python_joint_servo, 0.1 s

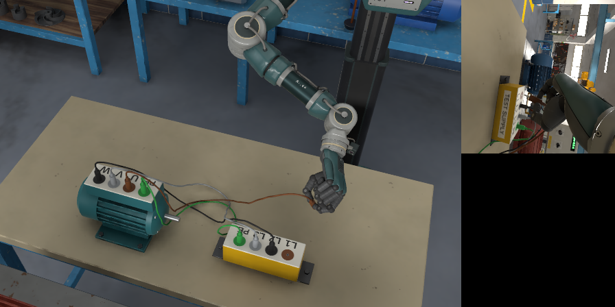R joints 67 34 -97 95 -1 -65 36, 663 -115 148, 56 -58 -59, 76 65 8, 2, tips 18 34 106, 18 57 108, 6 45 63, -10 43 56, -22 42 51. Torso joints 843. Base. Camera 1426 -138 1163, -65 -15 -75, -22 97 0
arm.servo_j([1.177, 0.599, -1.688, 1.650, -0.023, -1.127, 0.621])
arm.gripper.move(0.002)
arm.move_thumb(0.018, 0.034, 0.106)
arm.move_index(0.018, 0.057, 0.108)
arm.move_middle(0.006, 0.045, 0.063)
arm.move_ring(-0.010, 0.043, 0.056)
arm.move_little(-0.022, 0.042, 0.051)
torso.move(0.843)
base.move(0.000, 0.000, 0.000)

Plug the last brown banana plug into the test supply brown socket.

arm.servo_j([1.184, 0.540, -1.739, 1.486, -0.160, -1.062, 0.611])
arm.gripper.move(0.000)
arm.move_thumb(0.019, 0.043, 0.101)
arm.move_index(0.020, 0.047, 0.102)
torso.move(0.845)
